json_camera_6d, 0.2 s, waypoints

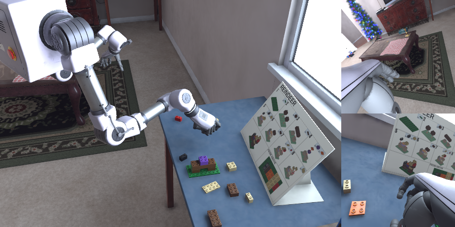R 157 76 1356, 6 66 75, 96 17 -22, 25, tips 15 19 109, 23 74 110, 5 44 75, -11 40 67, -27 38 59. L -317 -271 1735, 10 74 66, 76 38 -53, 96, tips 15 12 123, 26 -105 124, 5 -106 125, -16 -106 122, -40 -102 103. Base. Camera 1664, -2 -81 -59
{"right": {"position": [0.157, 0.076, 1.356], "rotation": [0.273, -0.731, 0.625, 0.960, 0.168, -0.224], "gripper": 0.025, "thumb": [0.015, 0.019, 0.109], "index": [0.023, 0.074, 0.110], "middle": [0.005, 0.044, 0.075], "ring": [-0.011, 0.040, 0.067], "little": [-0.027, 0.038, 0.059]}, "left": {"position": [-0.317, -0.271, 1.735], "rotation": [0.646, -0.553, 0.526, 0.757, 0.375, -0.534], "gripper": 0.096, "thumb": [0.015, 0.012, 0.123], "index": [0.026, -0.105, 0.124], "middle": [0.005, -0.106, 0.125], "ring": [-0.016, -0.106, 0.122], "little": [-0.040, -0.102, 0.103]}, "base": [0.000, 0.000, 0.000]}

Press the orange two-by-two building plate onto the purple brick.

{"right": {"position": [0.167, 0.063, 1.408], "rotation": [-0.077, -0.694, 0.716, 0.997, -0.055, 0.053], "gripper": 0.025, "thumb": [0.015, 0.018, 0.109], "index": [0.024, 0.074, 0.109], "middle": [0.005, 0.044, 0.075], "ring": [-0.011, 0.040, 0.066], "little": [-0.027, 0.038, 0.059]}, "left": {"position": [-0.318, -0.271, 1.735], "rotation": [0.646, -0.553, 0.527, 0.757, 0.375, -0.535], "gripper": 0.096, "thumb": [0.015, 0.012, 0.123], "index": [0.026, -0.105, 0.124], "middle": [0.005, -0.106, 0.125], "ring": [-0.016, -0.106, 0.122], "little": [-0.040, -0.102, 0.103]}, "base": [0.000, 0.000, 0.000]}
